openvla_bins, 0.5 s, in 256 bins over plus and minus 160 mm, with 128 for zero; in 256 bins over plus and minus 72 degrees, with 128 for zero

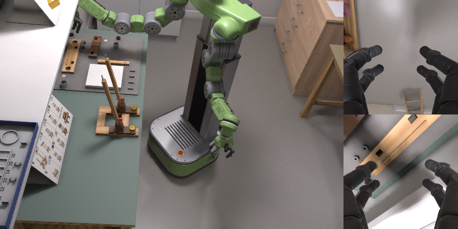R -597 -481 2190, -29 65 70, -62 43 -66, 78, tips 18 -47 147, 18 47 147, -18 47 147, -18 -47 147. L 251 204 1965, -10 65 76, 99 -3 16, 59, tips 19 38 146, 18 -38 146, -18 -38 146, -18 38 146. Base. Camera 1579, 10 -65 -76

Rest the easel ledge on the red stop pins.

137 162 145 120 182 159 158 128 128 128 128 128 128 128 128 128 128 128 128 128 128 128 128 128 128 121 128 128 128 128 128 128 128 128 128 128 128 128 128 128 128
